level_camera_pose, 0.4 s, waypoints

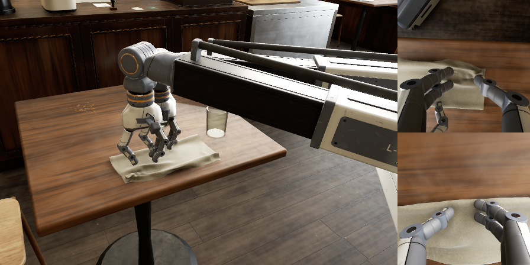R -93 511 804, 0 100 0, 87 0 48, 31, tips 0 -24 146, 12 24 147, -12 24 147. L -117 459 665, 0 100 0, -88 0 -48, 32, tips 0 25 145, 12 -24 147, -12 -24 146. Camera 1269, 2 50 86, 100 -4 0
R477628451500600500587500548031t500500500i500500500m500500500 L471615416500600500412500452032t500500500i500500500m500500500

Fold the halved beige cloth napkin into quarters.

R477629451500600500588500548022t500504500i500495500m500495500
